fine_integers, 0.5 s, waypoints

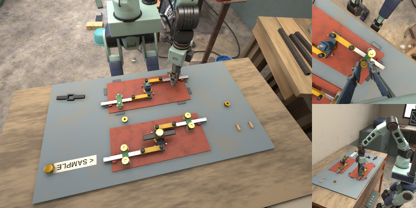R 410 169 65, 0 0 -100, -77 64 0, 23. Base. Camera 863 -27 615, -51 12 -85, 20 98 2
40992,16934,6475,-13312,28386,30,2289,0,0,0

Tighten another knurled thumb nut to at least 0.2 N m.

40993,16831,6676,-13181,28451,15,3789,-2,7,0
